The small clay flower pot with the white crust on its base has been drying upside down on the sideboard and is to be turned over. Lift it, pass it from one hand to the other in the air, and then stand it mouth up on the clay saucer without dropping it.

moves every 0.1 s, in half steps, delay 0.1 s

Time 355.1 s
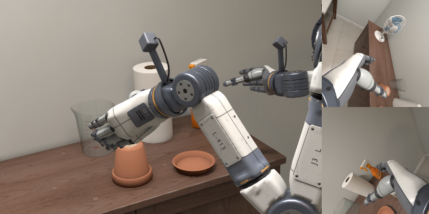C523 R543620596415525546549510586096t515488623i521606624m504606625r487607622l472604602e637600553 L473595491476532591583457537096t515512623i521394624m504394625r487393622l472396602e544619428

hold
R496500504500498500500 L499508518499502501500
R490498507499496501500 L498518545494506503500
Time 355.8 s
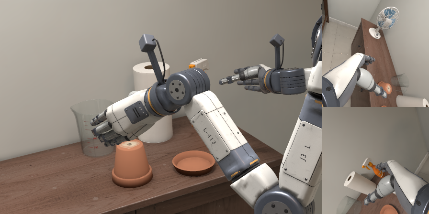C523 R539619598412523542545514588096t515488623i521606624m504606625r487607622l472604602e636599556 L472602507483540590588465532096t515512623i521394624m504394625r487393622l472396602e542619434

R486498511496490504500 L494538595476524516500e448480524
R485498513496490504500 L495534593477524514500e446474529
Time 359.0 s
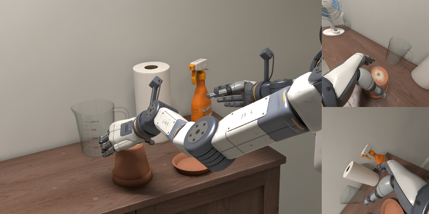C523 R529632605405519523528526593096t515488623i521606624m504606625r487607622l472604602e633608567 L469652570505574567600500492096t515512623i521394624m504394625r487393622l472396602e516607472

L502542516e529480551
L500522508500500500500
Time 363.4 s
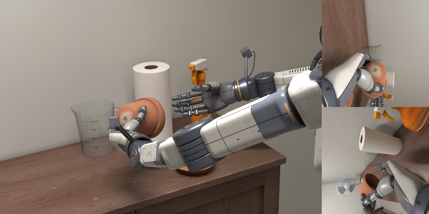C523 R507628596412483456454555570096t515488623i521606624m504606625r487607622l472604602e623608575 L472632570522471593577446466072t515496625i521411626m504406625r487407622l473415610e510603466

R477498492490482507500e466522500 L511482494531500477500
R476498493492482509500e465518502 L511482491528498477500
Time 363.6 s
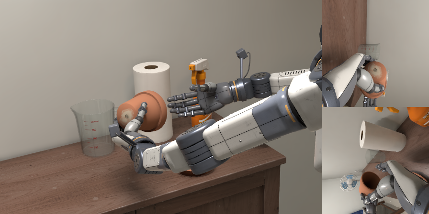C523 R506628595415480452450556566096t515488623i521606624m504606625r487607622l472604602e620611574 L472631570519462590573445461072t515496625i521411626m504406625r487407622l473415610e512605467

R479498493493484507500 L513480493527498479500
R479498493492488506500 L514480491522500483500
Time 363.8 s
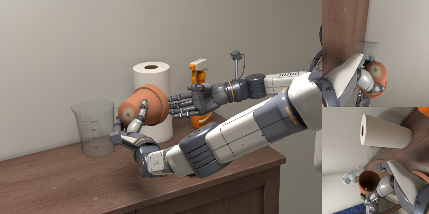C523 R502627593420474445442557558096t515488623i521606624m504606625r487607622l472604602e616613575 L474628569514448584568443454072t515496625i521411626m504406625r487407622l473415610e513607467

R479496493493490504500 L514482491520500486500
L507490493t503458492
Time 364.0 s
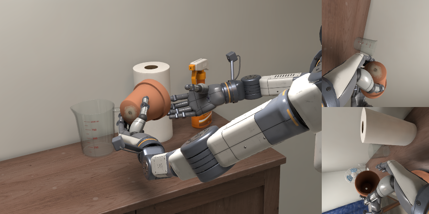C523 R500627592423471443438557554096t515488623i521606624m504606625r487607622l472604602e612614575 L475625568510441580564443449072t515496625i521411626m504406625r487407622l473415610e514608466

L504496499504500499500
R500500500
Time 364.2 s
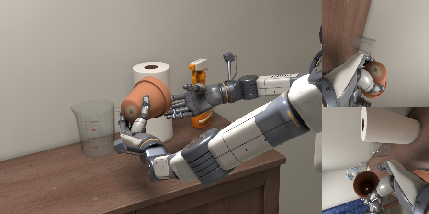C523 R499627592425470442437557552096t515488623i521606624m504606625r487607622l472604602e610615575 L476625567509438578563443448072t515496625i521411626m504406625r487407621l473414610e514610465

hold
hold
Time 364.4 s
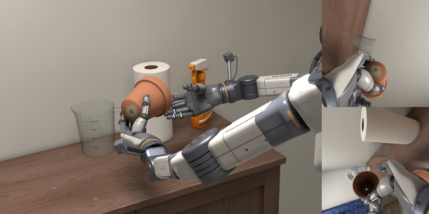C523 R499627592424470442437557553096t515488623i521606624m504606625r487607622l472604602e610615575 L476624567509438578563443447072t515496624i521411626m504406625r487407621l473414610e515610465

Rt500497499i500504498m500502499
Rt499489495i500513494m500508496r500505498l500502499 L500498500
Rt499482490i500519488m500515491r500512493l499507495
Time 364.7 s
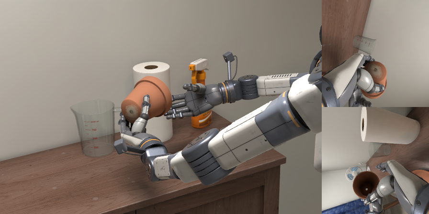C523 R499627592424470442437557553096t515487623i521606624m504607625r487607622l472604602e610615575 L476625567509438578563443447072t515496624i521411626m504406625r487407621l473414610e515610465

Rt501480486i500520486m500516489r500520486l498515488
Rt500486488i500513489m500515488r500515489l498517485
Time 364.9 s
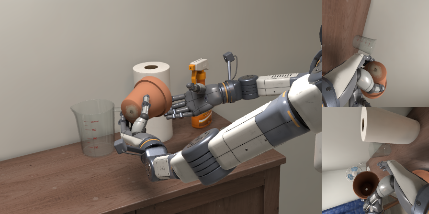C523 R499627592424470442437557553096t514474616i521619617m504617619r487615617l472608600e610615575 L476624567509438578563443447072t515496624i521411626m504406625r487407621l473414610e515610465

Rt502492492i500507492m500511491l499512488
Rt498497496i500503496r500506494
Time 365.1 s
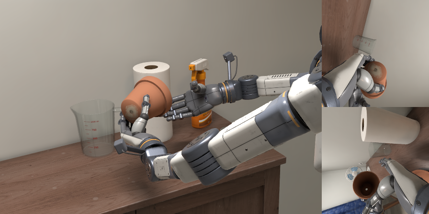C523 R499627592424470442437557553096t515465608i521628610m504626612r487626609l470620590e610615575 L476624567509438578563443447072t515496624i521411626m504406625r487407621l473414610e515610465

Rt499499499l499504495
R497500497t500500499l499504496
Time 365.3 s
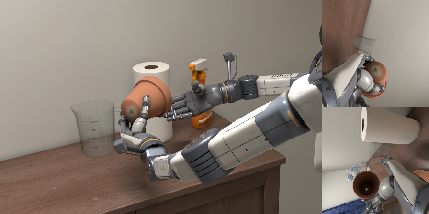C523 R499627592424470442437557553096t515464606i521629607m504630609r487628606l471620589e610615575 L476624567509438578563443447072t515496624i521411626m504406625r487407621l473414610e515610465

R480494483500498500500t501500500
R460488469l499502497
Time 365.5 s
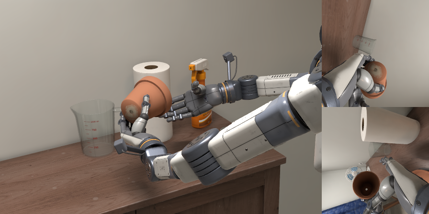C523 R498627591424470442437557553096t515464606i521629607m504631608r487630604l470624585e610615575 L476624567509438578563443447072t515496624i521411626m504406625r487407621l473414610e515610465

R449486461
R449486458
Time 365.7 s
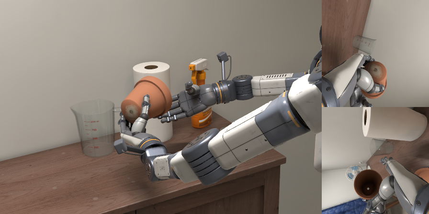C523 R493625587425470441437557552096t515464606i521629607m504631608r487630604l469624584e608615576 L476624567509438578563443447072t515496624i521411626m504406625r487407621l473414610e515610465

R457488464
R469490472
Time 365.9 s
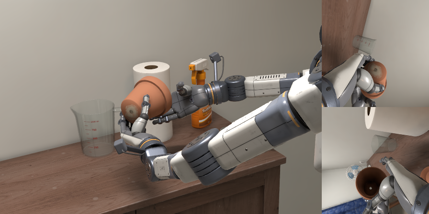C523 R488624583425470441436557552096t515464606i521629607m504631608r487630604l469625583e604615576 L476624567509438578563443447072t515496624i521411626m504406625r487407621l473414610e515610465

R484494485l500500501
R496498496
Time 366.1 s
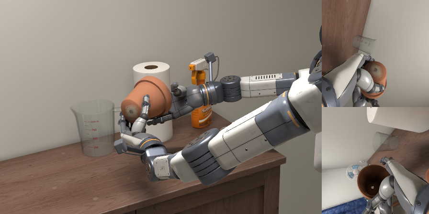C523 R485623580425470441436557552096t515464606i521629607m504631608r487630604l469625583e602615577 L476624567509438578563443447072t515496624i521411626m504406625r487407621l473413610e515610465

R501502499500498500500l500501500
hold
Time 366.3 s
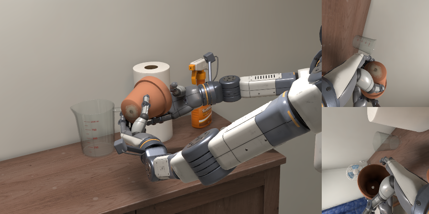C523 R484623580425470441437557552096t515464606i521629607m504631608r487630604l469625584e601615577 L476624567509438578563443447072t515496624i521411626m504406625r487407621l473413610e515610465

hold
Rt500504504i500495505m500494505r500495505l502495506
Rt500505505
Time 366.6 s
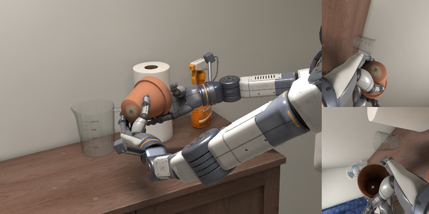C523 R485623580425470440436557551096t515464606i521629607m504631608r487630604l469624584e601615577 L476624567509438578563443447072t515496624i521411626m504406625r487407621l473413610e515610465

Rm500494504l502495505
Rt500503503i500494504m500494504r500495504l501495505
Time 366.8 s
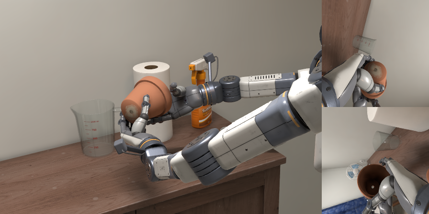C523 R485623580425470440436557551096t515467609i521626610m504626612r487627608l471621588e601615577 L476624567509438578563443447072t515496624i521411626m504406625r487407621l473413610e515610465

Rt500503502i500494504m500495504r500495504l501496504
Rt500503502i500495504m500496504r500495504l500497503
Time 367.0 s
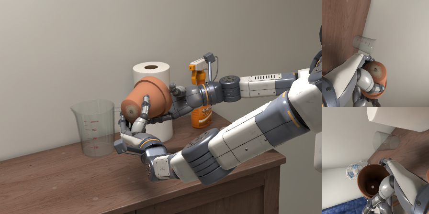C523 R485623580425470440436557551096t515469611i521624612m504623614r487625609l471618591e601615577 L476624567509438578563443447072t515496624i521411626m504406625r487407621l473413610e515610465

Rt500503502i500496503m500496504r500495504l500496504
Rt500503502i500496503m500495504r500495504l500495504
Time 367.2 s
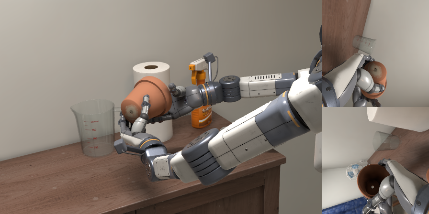C523 R485623580425470440436557551096t515471613i521620615m504620617r487621612l472616593e601615577 L476624567509438578563443447072t515496624i521411626m504406625r487407621l473413610e515610465

Rt500503502i500495504m500494504r500495503l500495504
Rt500504502i500496503m500494503r500494503l500495503
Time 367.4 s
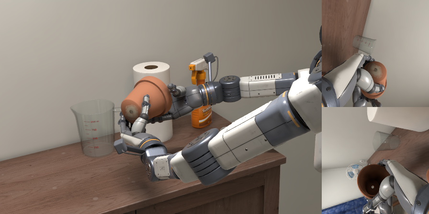C523 R485623580425470440436557551096t515473614i521618617m504618619r487618615l472613596e601615577 L476624567509438578563443447072t515496624i521411626m504406625r487407621l473413610e515610465

Rt500504502i500495503m500494503r500495503l500495503
R500498500t500504503i500499500m500494503r500496503l500495504
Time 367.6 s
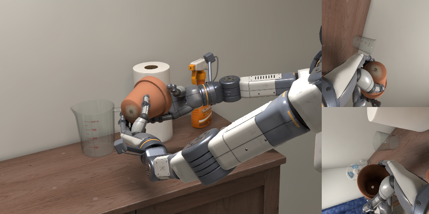C523 R485623580425470440436557552096t515475616i521616619m504614621r488615617l472610598e601615577 L476624567509438578563443447072t516496624i521411626m504406625r487407621l473413610e515610465

Rt500504503m500495503r500496503l500495504
Rt500504502m500495502r500495503
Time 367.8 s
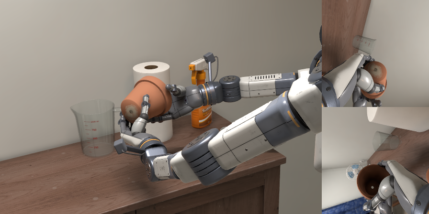C523 R485623580425470441436557552096t515478617i521614619m504610623r488612619l472607600e601615577 L476624567509438578563443447072t516496624i521411626m504406625r487407621l473413610e515610465

Rt500504502m500495501r500494502l500497502
Rt500506503m500495500r500494501l500497501
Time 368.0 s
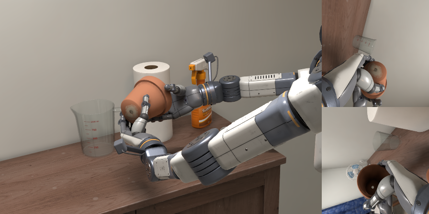C523 R485623580425470440436557551096t515480619i521615619m504607625r488610620l472604603e601615577 L476624567509438578563443447072t516496624i521411626m504406625r487407621l473413610e515610465

Rm500501500r500495500l500497502
Rt500507502i500496502m500497501r500499500l500501499
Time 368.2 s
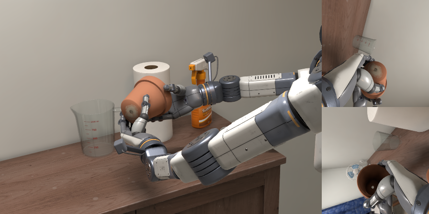C523 R485623580425470440436557551096t515482620i521615619m504606625r488606621l472602604e601615577 L476624567509438578563443447072t516496624i521411626m504406625r487407621l473413610e515610465

Rt500522504i500488504m500492501
Rt501537504i499480506m500485501
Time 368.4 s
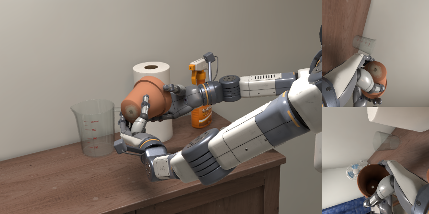C523 R485623580425470440436557551096t515485621i521615619m504607625r488604621l472601604e601615577 L476624567509438578563443447072t516496624i521411626m504406625r487407621l473413610e515610465

Rt500538503i499478506m501483501
Rm501483501
hold
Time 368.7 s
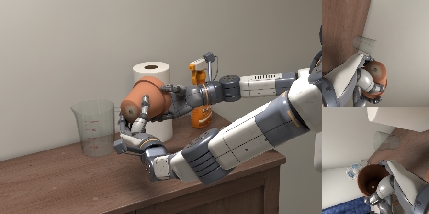C523 R485623580426470440436557551096t516490622i521613619m503606625r488604621l472603603e601615577 L475625567509438578563443447072t516495624i521411626m504406625r487407621l473413610e515610465

Rm502482501
Rt499533502i499479506
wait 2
L503500497t500469496i499518499m500512499r501506501
R499502501t498532501i498476506 L501500496t500489500i499506500m500504500r501502500l500499500
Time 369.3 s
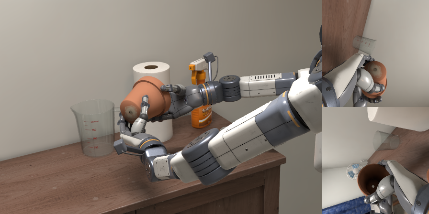C523 R485622580426470440436557551096t516491623i522614619m503607625r488605621l472603603e601615577 L475625567508438578563443448072t516495624i521410626m504405625r487406621l473413610e515610465

Lt500502500i500499500m500499500r500499500
Rt497533501m503478502r500496501 Lt500504500i500498500m500498500r500498500l500497499
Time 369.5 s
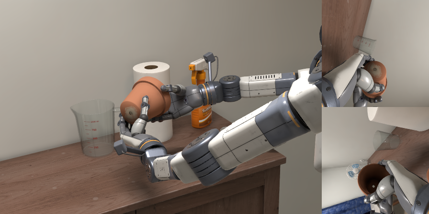C523 R485622579426470440436557551096t516491623i522615618m503608624r488605621l472603603e601615577 L475625567509438578563443448073t516495624i521409625m504405625r487406622l473413610e515610465

L501498499t500506500i500497501m500497501r500496500l500495498
L500500494t500518498i500491500m500490500r501492500l500487495
